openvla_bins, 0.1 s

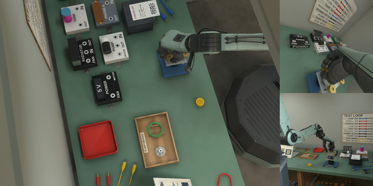R 116 -139 1611, -1 35 94, -80 -57 20, 9, tips 25 41 148, 35 70 150, 6 69 148, -13 52 68. Base. Camera 1591, 1 -35 -94

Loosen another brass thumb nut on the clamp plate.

128 128 128 128 128 127 0 128 128 128 128 128 128 128 128 128 128 128 128 128 128 128
